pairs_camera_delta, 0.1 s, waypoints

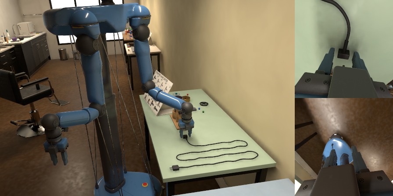R -421 309 1092, 5 91 40, -100 3 6, 40. L 259 253 1538, 3 85 52, -99 10 -11, 48. Base. Camera 886, -5 -92 -40

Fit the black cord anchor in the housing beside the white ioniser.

R: position x=+0 y=+0 z=+0 rotation rx=+0.1 ry=-0.1 rz=+0.2 | L: position x=+0 y=+0 z=+0 grip=-48 | base forward=+0 left=+0 turn_left=+0.0
